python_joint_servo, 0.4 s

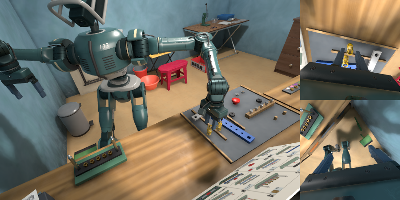R joints 128 66 -103 126 -65 98 -119, 329 -255 310, 0 0 -100, 0 -100 0, 110. L joints 102 96 -118 99 86 -75 -57, 327 541 78, 0 0 -100, -87 -49 0, 34. Torso joints 324. Base. Camera 826 359 623, -79 -13 -60, -7 99 -13
right.servo_j([2.232, 1.143, -1.798, 2.198, -1.131, 1.719, -2.085])
right.gripper.move(0.110)
left.servo_j([1.778, 1.676, -2.051, 1.724, 1.508, -1.302, -0.994])
left.gripper.move(0.034)
torso.move(0.324)
base.move(0.000, 0.000, 0.000)

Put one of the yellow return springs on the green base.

left.servo_j([1.725, 1.642, -2.097, 1.693, 1.514, -1.200, -0.990])
